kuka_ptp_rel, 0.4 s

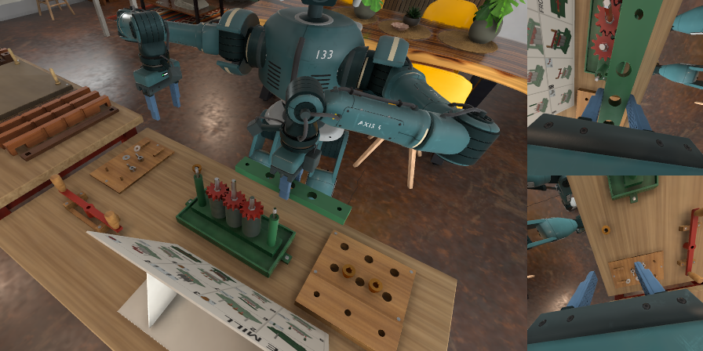R joints 98 78 -76 131 -74 106 -26, 313 -306 1028, 0 0 -100, 99 -17 0, 67. L joints 97 31 -81 101 99 -101 -28, 436 96 1021, 0 0 -100, -99 17 0, 40. Torso joints 358. Base. Camera 846 181 1475, -66 -24 -72, -38 92 5

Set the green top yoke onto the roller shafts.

L: PTP_REL {A1 1.99, A2 -11.15, A3 0.61, A4 -12.70, A5 -0.15, A6 -1.61, A7 -1.19}
L: GRIP(29.8)
